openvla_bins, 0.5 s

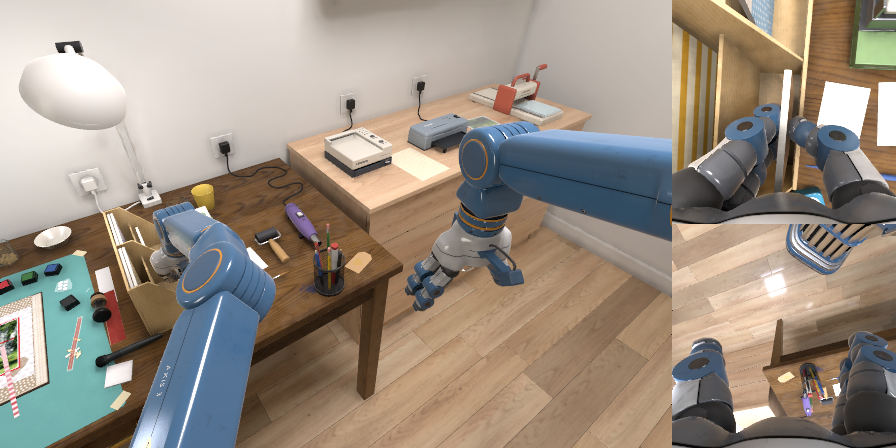R 191 90 564, 0 78 62, -97 15 -18, 115, tips 0 -72 116, 15 70 117, -15 70 117. L -389 109 900, -35 51 79, 74 -36 56, 1, tips 0 13 115, 15 -9 120, -15 -11 120. Camera 749, 0 -78 -62

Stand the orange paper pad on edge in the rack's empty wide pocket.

128 128 128 128 128 128 255 128 128 128 128 128 128 128 128 128 128 131 131 128 128 128 0 128 134 131 128 123 131 128 120 129
